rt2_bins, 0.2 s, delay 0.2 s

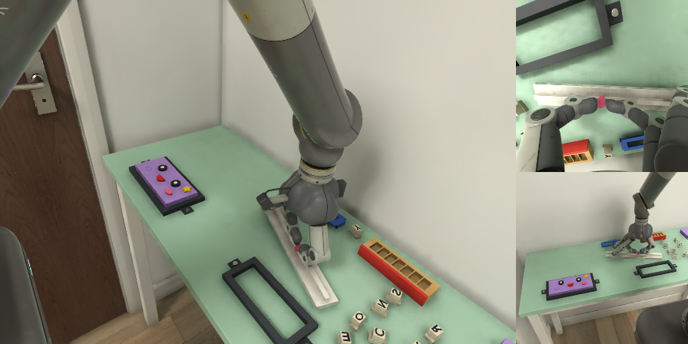R 583 -23 27, 0 0 -100, 34 94 0, 13, tips 0 -19 158, 30 123 159, 0 17 160, -30 123 159. Camera 206 -307 509, 55 62 -56, 78 -62 7

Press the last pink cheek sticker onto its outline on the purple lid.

0 128 128 128 128 128 128 254 128 128 128 128 128 128 128 127 128 128 128 128
